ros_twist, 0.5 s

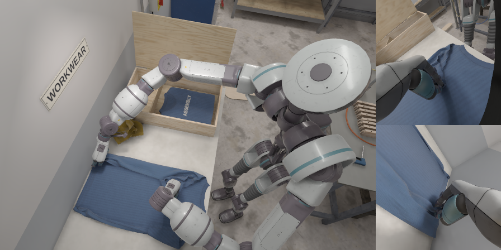R 884 -277 887, 32 -17 -93, 46 89 0, 0, tips 23 54 150, 33 71 154, 7 67 152. L 529 39 891, 4 11 -99, 54 83 12, 0, tips 21 -53 151, 32 -68 154, 7 -65 152. Base. Camera 633 379 2146, -21 -51 -84, -96 29 6

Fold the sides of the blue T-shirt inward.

right_twist: {linear: {x: 0.002, y: 0.004, z: -0.003}, angular: {x: 0.00, y: 0.00, z: 0.00}}
right_gripper: {position: 0.000}
right_thumb: {thumb_x: -0.001, thumb_y: -0.013, thumb_z: 0.008}
right_index: {index_x: 0.001, index_y: 0.010, index_z: 0.006}
right_middle: {middle_x: -0.001, middle_y: 0.007, middle_z: 0.004}
left_twist: {linear: {x: 0.003, y: 0.004, z: -0.007}, angular: {x: 0.03, y: -0.01, z: 0.03}}
left_gripper: {position: 0.000}
left_thumb: {thumb_x: -0.003, thumb_y: 0.015, thumb_z: 0.008}
left_index: {index_x: -0.001, index_y: -0.011, index_z: 0.006}
left_middle: {middle_x: 0.000, middle_y: -0.007, middle_z: 0.003}
cmd_vel: {linear: {x: 0.000, y: 0.000}, angular: {z: 0.000}}
